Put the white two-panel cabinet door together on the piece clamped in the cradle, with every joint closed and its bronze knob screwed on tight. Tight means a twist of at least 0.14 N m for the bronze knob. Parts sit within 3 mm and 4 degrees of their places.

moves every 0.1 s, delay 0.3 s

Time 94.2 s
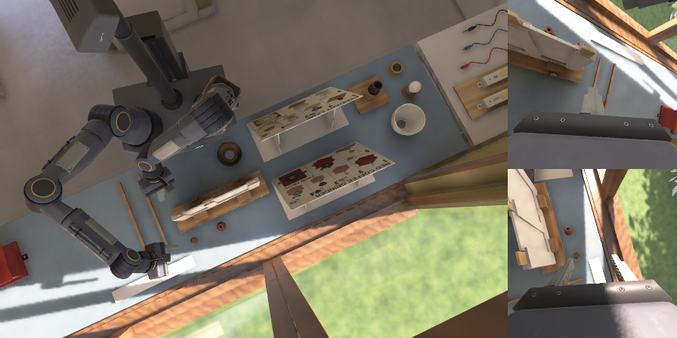C582 R431820214547588496522484404072e344756269 L412826267496585448423463447000e469725320

hold
hold
L502500500
hold
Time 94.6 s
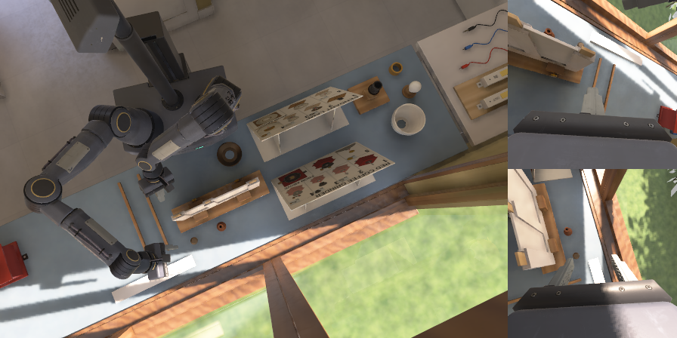C582 R429820214547588496522483404072e344757268 L411826267496585447424463447000e469725320

hold
hold
R492509495498499508500
R482521487496499516500
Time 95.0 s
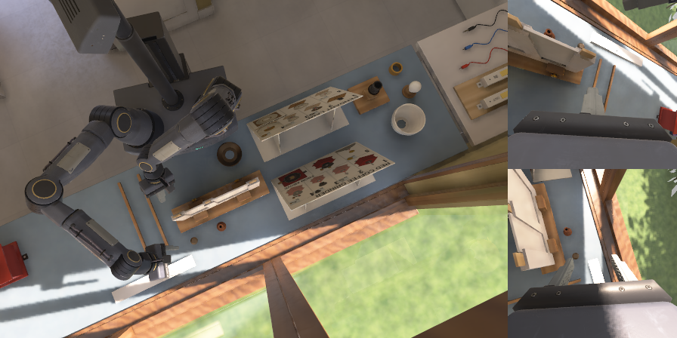C582 R430820214547588496522483404072e344757268 L411826267496585447424463447000e469725320

R472532480494498525500
R464539475492497531500
R459541472492497535500
R459540472493497536500
